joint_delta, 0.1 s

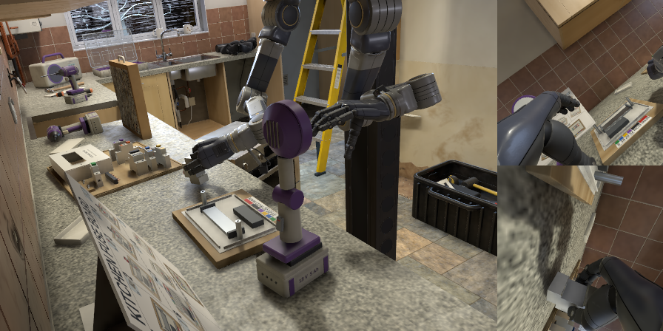R joints -2 28 -68 73 -43 -93 23, 504 -76 967, 30 -84 -44, 94 34 0, 29, tips 15 23 124, 23 67 125, 7 68 125, -10 43 56, -22 42 51. L joints 77 -17 3 124 80 -99 -74, 317 310 1090, 62 -17 -77, -74 21 -64, 96, tips 15 12 123, 21 -106 124, 4 -106 125, -13 -107 122, -28 -104 102. Torso joints 728. Base. Camera 875 1000 1402, -42 -83 -37, -87 49 -10

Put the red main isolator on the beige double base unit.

R501498497496495501501486t502531489i498483495m499485493r500500500l500500500
